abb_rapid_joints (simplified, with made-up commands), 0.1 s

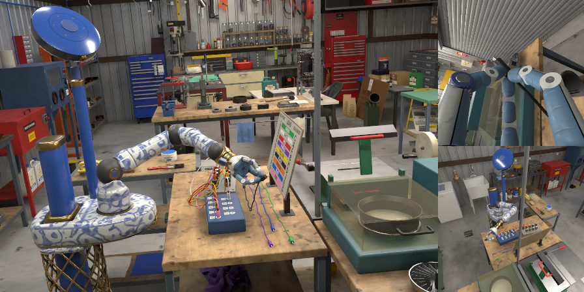R joints -34 73 -89 99 -57 -11 -48, 653 -335 1176, 54 -82 -19, -6 19 -98, 5, tips 0 -18 147, 7 0 142, -6 0 142. Torso joints 579. Base. Camera 472 -1662 1685, 3 96 -27, 100 -6 -7
MoveAbsJ [-33.7,72.9,-88.6,99.5,-56.8,-11.0,-47.6], v10, fine, tool0;
g_MoveTo 4.8;
Set_thumb [0.0,-17.5,146.8];
Set_index [7.2,-0.1,142.2];
Set_middle [-6.5,-0.3,142.1];
Set_torso [578.7];
Set_base [0.0,0.0,0.0];

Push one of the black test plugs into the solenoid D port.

MoveAbsJ [-31.4,87.2,-103.6,100.4,-41.3,-20.4,-50.3], v600, fine, tool0;
g_MoveTo 7.5;
Set_thumb [0.0,-16.8,146.5];
Set_index [-8.2,-3.4,132.8];
Set_middle [9.4,-2.9,132.5];
Set_base [0.0,0.1,0.0];
